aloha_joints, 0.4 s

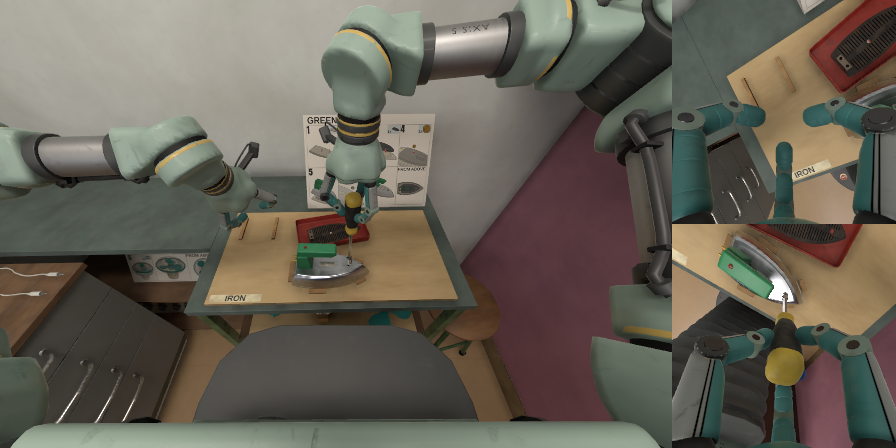R joints 118 19 -99 107 -96 100 -40, 415 -32 256, 0 -1 -100, 7 -100 1, 25, tips 0 -19 145, 19 10 145, -19 10 146. L joints 104 49 -96 131 -139 99 -35, 486 198 196, 48 -2 -88, 1 -100 3, 40, tips 0 28 132, 24 -14 133, -24 -14 133. Torso joints 388. Base. Camera 105 1 561, 67 0 -75, 0 -100 0
[1.814, 0.851, -1.676, 2.284, -2.433, 1.730, -0.616, 0.28, 0.000, 0.028, 0.132, 0.024, -0.014, 0.133, -0.024, -0.014, 0.133, 2.057, 0.326, -1.727, 1.864, -1.672, 1.754, -0.704, 0.18, 0.000, -0.019, 0.145, 0.019, 0.010, 0.145, -0.019, 0.010, 0.146, 0.388, 0.000, 0.000, 0.000]

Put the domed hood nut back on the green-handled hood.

[1.813, 0.851, -1.677, 2.284, -2.433, 1.729, -0.615, 0.28, 0.000, 0.028, 0.133, 0.024, -0.014, 0.133, -0.024, -0.013, 0.133, 2.039, 0.324, -1.717, 1.850, -1.687, 1.768, 0.296, 0.07, 0.001, 0.000, 0.135, -0.018, -0.006, 0.117, 0.016, -0.004, 0.122, 0.388, 0.000, 0.000, 0.000]
